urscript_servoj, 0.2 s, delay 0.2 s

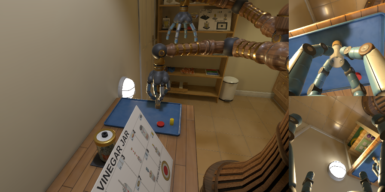R joints 55 109 -80 94 110 -98 -48, 688 -320 359, 0 0 -100, 0 100 0, 195, tips 0 -110 179, 109 0 179, 0 109 179, -109 0 179. L joints -61 84 91 106 -84 -90 2, 661 126 86, 0 0 -100, -69 -72 0, 27, tips 0 23 178, 24 0 178, 0 -23 178, -23 0 178. Torso joints 321. Base. Camera 299 912 586, 44 -75 -50, -87 -50 -2
servoj([0.9595, 1.9023, -1.3906, 1.6419, 1.9159, -1.7158, -0.8322]) # right
rq_move(0) # right
set_thumb([0.000, -0.110, 0.179]) # right
set_index([0.109, 0.000, 0.179]) # right
set_middle([0.000, 0.109, 0.179]) # right
set_ring([-0.109, 0.000, 0.179]) # right
servoj([-1.0704, 1.4685, 1.5925, 1.8417, -1.4581, -1.5743, 0.0370]) # left
rq_move(220) # left
set_thumb([0.000, 0.023, 0.178]) # left
set_index([0.024, 0.000, 0.178]) # left
set_middle([0.000, -0.023, 0.178]) # left
set_ring([-0.023, 0.000, 0.178]) # left
set_torso([0.321])
set_base([0.000, 0.000, 0.0000])

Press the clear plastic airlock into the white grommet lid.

servoj([0.9594, 1.9016, -1.3915, 1.6433, 1.9150, -1.7148, -0.8312]) # right
servoj([-1.0548, 1.5151, 1.5366, 1.8533, -1.5181, -1.6164, 0.0130]) # left
rq_move(239) # left
set_thumb([0.000, 0.003, 0.166]) # left
set_index([-0.006, 0.000, 0.159]) # left
set_middle([0.000, 0.007, 0.159]) # left
set_ring([0.007, 0.000, 0.158]) # left
set_torso([0.322])
set_base([0.000, 0.000, 0.0001])
